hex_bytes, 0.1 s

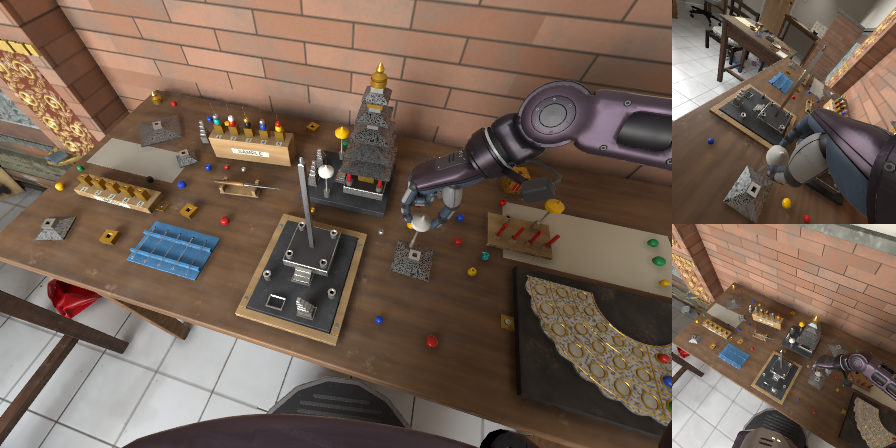R 128 371 260, -5 98 -17, -96 1 28, 15, tips 13 19 104, 13 57 105, 6 37 55, -8 35 49, -18 34 44. Base. Head 7 56. Camera 1322, 0 83 56, 100 0 0

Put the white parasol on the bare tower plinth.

8B58DB81A8137EC774FF5800800800800800800800800800800800800800800800800800800800800
